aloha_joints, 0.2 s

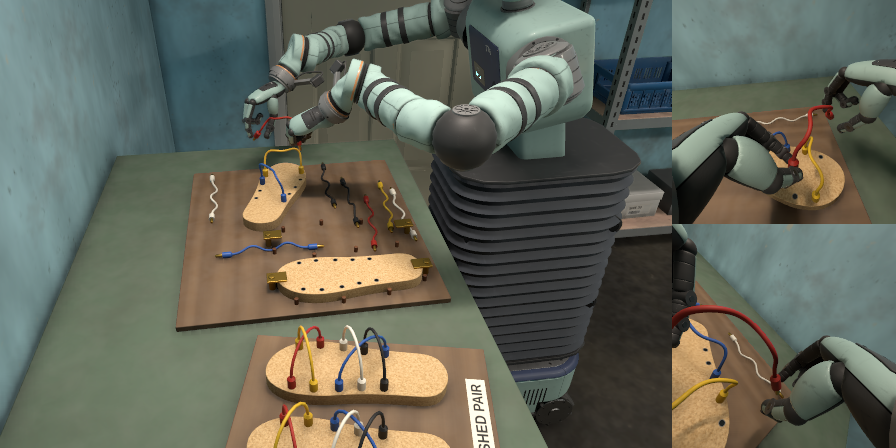R joints 79 38 -56 93 61 -63 71, 625 22 113, 15 31 -94, 89 38 27, 15, tips 12 20 105, 13 59 105, 5 37 63. L joints 80 66 -65 123 70 -74 139, 543 97 126, 11 -59 -80, -93 -34 12, 1, tips 13 -30 104, 13 -48 106, 5 -38 53. Torso joints 172. Base. Camera 593 1162 632, -10 -82 -56, -99 12 0
[1.404, 1.159, -1.129, 2.141, 1.217, -1.285, 2.425, 0.01, 0.013, -0.030, 0.104, 0.013, -0.048, 0.106, 0.005, -0.038, 0.053, 1.372, 0.663, -0.974, 1.622, 1.066, -1.095, 1.233, 0.18, 0.012, 0.020, 0.105, 0.013, 0.059, 0.105, 0.005, 0.037, 0.063, 0.172, 0.000, 0.000, 0.000]

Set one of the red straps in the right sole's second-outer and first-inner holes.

[1.404, 1.158, -1.129, 2.141, 1.217, -1.285, 2.425, 0.00, 0.014, -0.042, 0.100, 0.015, -0.036, 0.101, 0.005, -0.037, 0.054, 1.361, 0.633, -0.978, 1.674, 0.908, -1.191, 1.379, 0.12, 0.013, 0.025, 0.104, 0.013, 0.055, 0.105, 0.005, 0.037, 0.062, 0.172, 0.000, 0.000, 0.000]
